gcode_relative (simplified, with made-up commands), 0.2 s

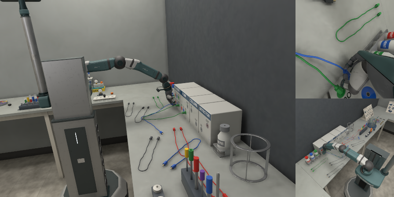R 69 -727 31, -58 -33 -74, 81 -12 -58, 1, tips 11 35 106, 19 56 108, 7 46 62. Base. Camera -1426 -354 588, 95 -11 -30, -14 -99 -8

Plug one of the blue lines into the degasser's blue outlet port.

G91 G1 X0.1 Y-3.4 Z0.3 A0.5 B-0.3 C-0.6 S0.0
